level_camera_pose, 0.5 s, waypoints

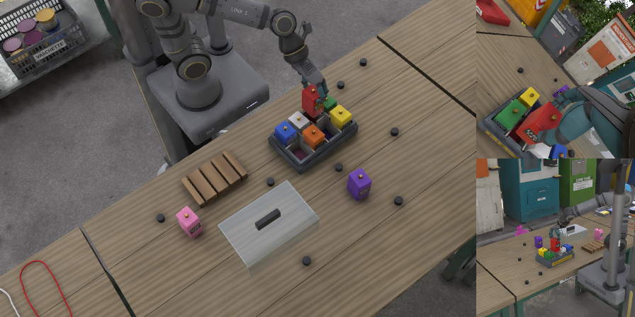R 89 1122 870, 0 100 0, 61 0 -79, 45, tips 13 10 105, 20 67 105, 5 67 105. Base. Camera 1285, -9 85 51, 99 10 0
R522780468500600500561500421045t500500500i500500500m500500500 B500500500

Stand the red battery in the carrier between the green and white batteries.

R522791467500600500562500421031t501514499i499492500m500493499
